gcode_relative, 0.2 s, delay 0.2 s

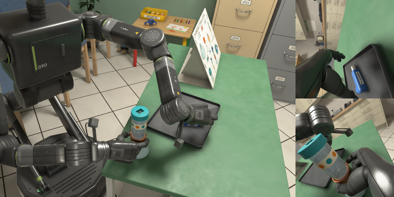R 543 65 76, -33 88 -34, 94 35 0, 35, tips 15 13 125, 15 80 125, 6 45 63, -10 42 56, -22 41 51. L 620 308 66, -46 54 -71, -72 -69 -5, 96, tips 15 12 123, 24 -106 124, 6 -106 125, -10 -40 66, -22 -39 59. Base. Camera 986 -378 729, -54 58 -61, 70 71 6

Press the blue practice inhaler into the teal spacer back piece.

T1 G91 G1 X0.0 Y0.0 Z0.0 A0.0 B0.0 C0.0 S19.5
T2 M100 (index) -0.9 -0.5 0.3
T2 M100 (middle) 0.0 1.2 0.0
